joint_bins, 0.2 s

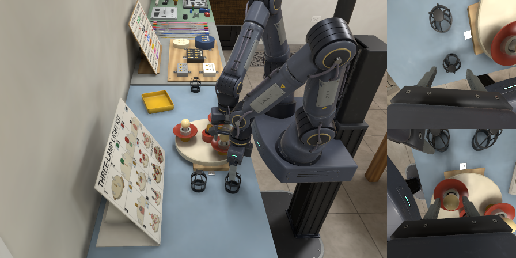R joints -55 44 -10 109 -9 43 -35, 321 69 119, -1 0 -100, 100 -2 -1, 54. L joints -3 15 -4 135 -35 35 7, 303 222 104, 0 0 -100, -38 -92 0, 74. Torso joints 524. Base. Camera 504 967 854, -6 -79 -61, -100 5 2

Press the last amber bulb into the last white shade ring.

126 119 129 126 128 139 128 126 128 128 128 128 128 128 128 172 128 128 128 128
